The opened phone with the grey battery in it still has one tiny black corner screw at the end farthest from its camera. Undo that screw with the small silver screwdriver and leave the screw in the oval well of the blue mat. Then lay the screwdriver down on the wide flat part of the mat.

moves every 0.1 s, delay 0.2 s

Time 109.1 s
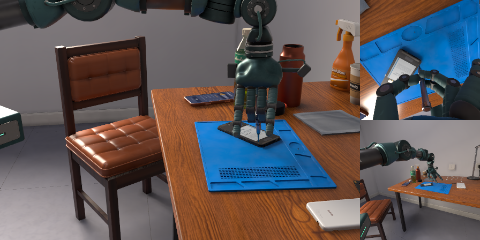C521 R545583461504600493470495405000t500490627i535604628m512506630r488506630l465589640

R500502500500490500500
R501502500499478501500
R501502500498465502500
R501502501497456502500
R500502500497452502500
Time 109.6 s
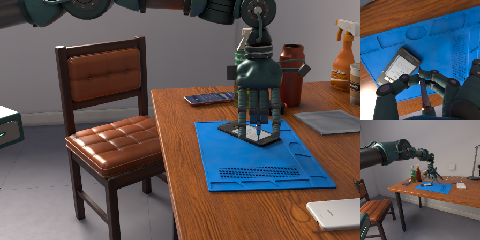C521 R545584461505600493489494401000t500490627i535604628m512506630r488506629l465589640

R500502500498451502500
R501501499498451502500
R500502498499450502500
R500502499499450502500
R500501498500452501500
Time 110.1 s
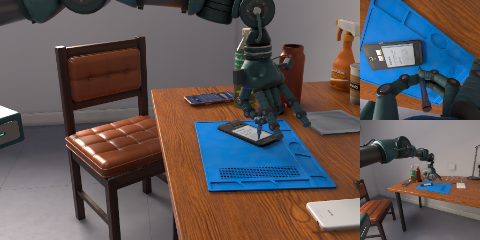C521 R545584462507600494565491424000t500490627i535604628m512506630r488506629l465589640

R500501499500458500500
R500502498500467500500
R500502500500480500500
hold
hold
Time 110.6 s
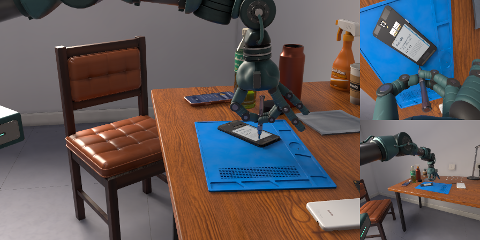C521 R545584461509600498598491484000t500490627i535604628m512506630r488506629l465589640

hold
R500502499500489501500
R500502499500476501500
R501502498500463500500
R500502498500455499500
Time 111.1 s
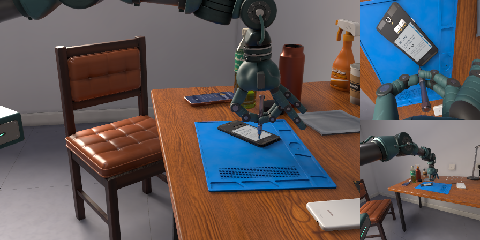C521 R545584461508600500600492497000t500490627i535604628m512506630r488506629l465589640

R500502498500451499500
R500502499500450499500
R500502499499450499500
R500502500499450499500
R500502500498449498500
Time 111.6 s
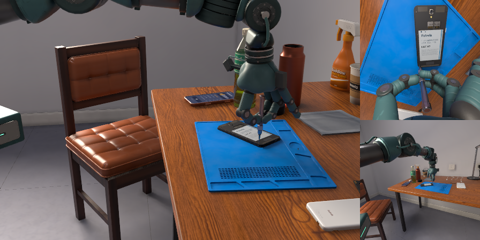C521 R545584461508600505573491567000t500490627i535604628m512506630r488506629l465589640

R500502499498451498500
R499501500498458498500
R499502500498467499500
R499501501498481499500
R500501500499492500500
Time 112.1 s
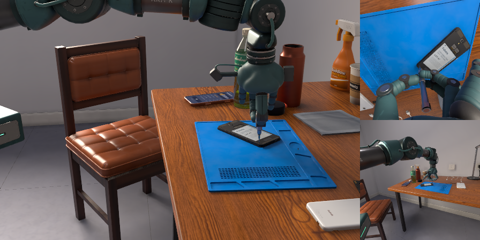C521 R545584461506600507503493600000t500490627i535604628m512506630r488506629l465589640

R500499500
R500497499500502500500
R501496500501513500500
R501496500502526501500
R501498499503540502500
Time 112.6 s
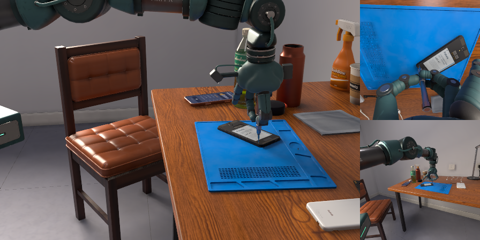C521 R545583461505600507494494600000t500490627i535604628m512506630r488506630l465589640

R500498500503549502500
R500499500502555502500
R500499501502555502500
R500501501501556502500
R500500501501556501500
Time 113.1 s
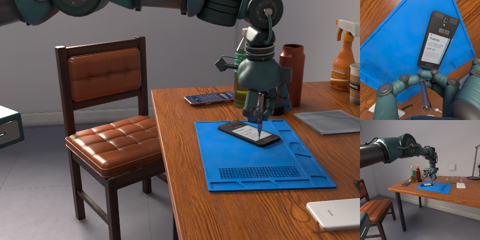C521 R545582461507600506564491576000t500490627i535604628m512506630r488506630l465589640

R500500502500556501500
R500499500500556500500
R500500502500556500500
R500500502500555499500
R500501502500556499500
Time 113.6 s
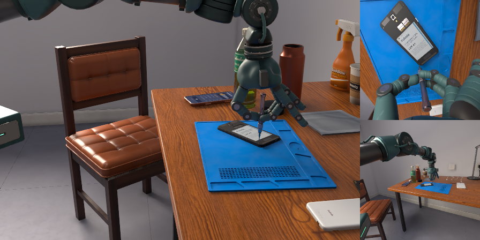C521 R545583461508600500599492490000t500490627i535604628m512506630r488506630l465589640

R499500501500555499500
R500500502501555499500
R500500501502556498500
R500500500502556498500
R499499500502554497500
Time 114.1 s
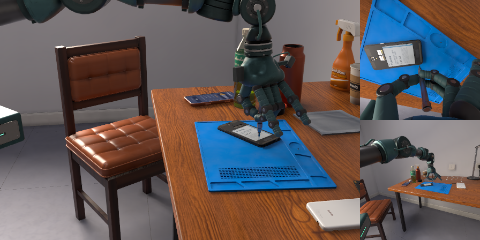C521 R545583461506600493548491413000t500490627i535604628m512506630r488506630l465589640

R499501500502546498500
R499500500502535498500
R500501500502520499500
hold
hold
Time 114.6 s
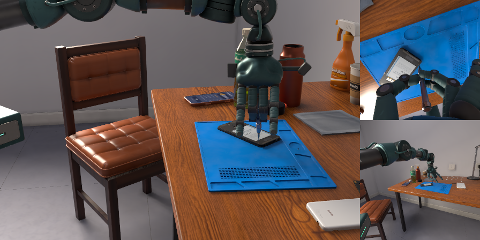C521 R545583461505600493473495404000t500490627i535604628m512506630r488506630l465589640

hold
R500501500
R499502500
R499503500
R500502500
R501503500
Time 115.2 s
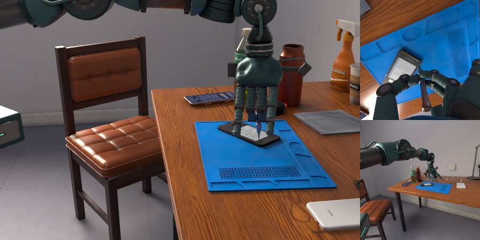C521 R545583461505600494470495405000t500490627i535604628m512506630r488506630l465589640

R501503500500499500500
R500502500499490501500
R500502500499478501500
R500502500498465502500
R500502499497455502500
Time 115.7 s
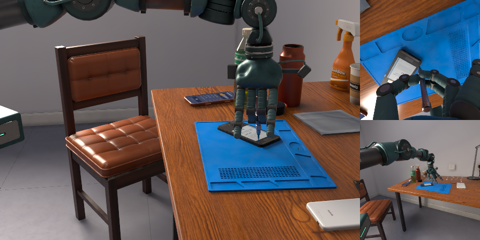C521 R545584461505600493474495404000t500490627i535604628m512506630r488506630l465589640

R501502501497450503500
R500502500498450502500
R500502499498450502500
R500501498499449502500
R501502499499449502500
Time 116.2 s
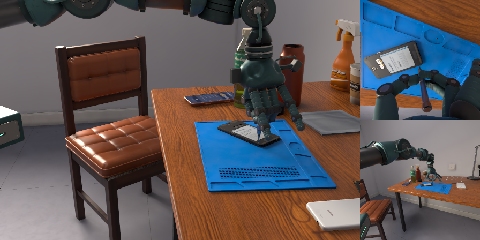C521 R545584462506600493545491411000t500490627i535604628m512506630r488506629l465589640

R500502498500449501500
R500502499500449500500
R500501498500449500500
R500502499500449500500
R500502498500449500500
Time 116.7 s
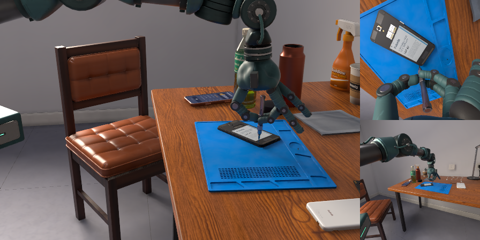C521 R545584461508600498597492478000t500490627i535604628m512506630r488506629l465589640

R500502499500450500500
R500502499500450499500
R500502499499449499500
R500502499499450499500
R500502500498450499500
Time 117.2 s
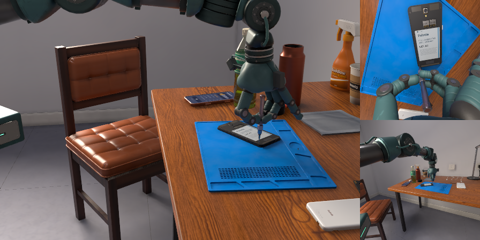C521 R545584461508600504579491560000t500490627i535604628m512506630r488506629l465589640

R499502499498450498500
R499501501498457498500
R499501500498466499500
R500501501499481499500
hold
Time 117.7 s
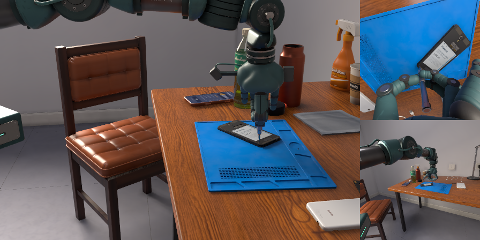C521 R545584461506600507509493599000t500490627i535604628m512506630r488506629l465589640

R500499500500499500500
R500497500500502501500
R500496500501513501500
R500496499502526501500
R500498499502540502500
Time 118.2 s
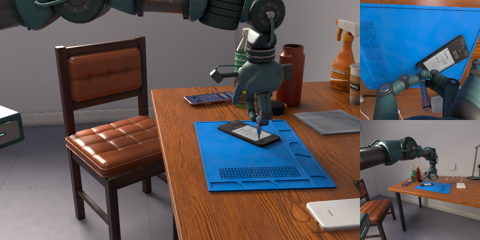C521 R545584461505600507492494600000t500490627i535604628m512506630r488506630l465589640

R501499499502550502500
R501499501502555502500
R500499500502556502500
R500501501501555502500
R500500501500555501500
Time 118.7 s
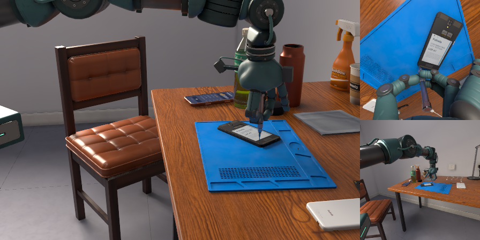C521 R545582460507600506557491581000t500490627i535604628m512506630r488506630l465589640

R500499502500555500500
R499499501500556500500
R500500502500556500500
R500500503500556499500
R500500501500556499500
